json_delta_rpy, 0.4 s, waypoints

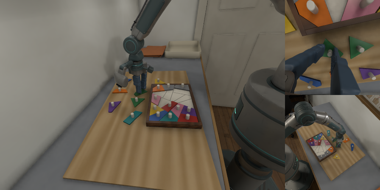R 617 158 28, 1 0 -100, 0 100 0, 23. Base. Camera 222 606 428, 52 -62 -59, -80 -59 -8

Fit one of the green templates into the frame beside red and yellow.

{"arm": {"position": {"x": 0.1, "y": 0.0, "z": 0.0}, "grip": 0.09}, "base": {"forward": 0.2, "left": -0.2, "turn_left": 0.0}}
